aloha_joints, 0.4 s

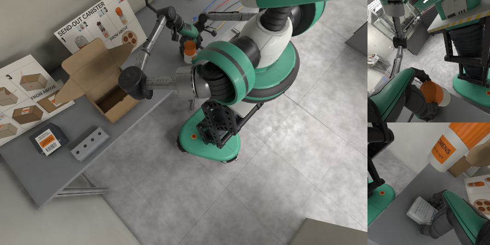R joints 24 36 -49 93 74 -62 -61, 378 -80 875, 1 1 -100, -1 100 1, 49, tips 17 14 125, 21 78 125, 4 78 125, -13 77 121, -28 76 109. L joints 65 39 -76 111 103 -74 -60, 308 8 1069, 0 -1 -100, 58 82 -1, 54, tips 15 -13 124, 23 -82 125, 6 -83 125, -10 -43 56, -22 -42 51. Torso joints 420. Base. Camera -124 526 1846, 21 -25 -94, -72 -69 2
[1.136, 0.676, -1.328, 1.933, 1.791, -1.294, -1.042, 0.57, 0.015, -0.013, 0.124, 0.023, -0.082, 0.125, 0.006, -0.083, 0.125, -0.010, -0.043, 0.056, -0.022, -0.042, 0.051, 0.420, 0.632, -0.847, 1.616, 1.287, -1.087, -1.066, 0.51, 0.017, 0.014, 0.125, 0.021, 0.078, 0.125, 0.004, 0.078, 0.125, -0.013, 0.077, 0.121, -0.028, 0.076, 0.109, 0.420, 0.000, 0.000, 0.000]

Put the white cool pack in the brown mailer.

[1.137, 0.677, -1.328, 1.935, 1.791, -1.294, -1.041, 0.41, 0.016, -0.048, 0.115, 0.021, -0.063, 0.122, 0.008, -0.065, 0.121, -0.010, -0.043, 0.056, -0.021, -0.041, 0.051, 0.439, 0.669, -0.826, 1.704, 1.295, -1.133, -0.999, 0.35, 0.017, 0.049, 0.116, 0.020, 0.058, 0.121, 0.004, 0.067, 0.123, -0.012, 0.072, 0.121, -0.028, 0.073, 0.109, 0.420, 0.000, 0.000, 0.000]
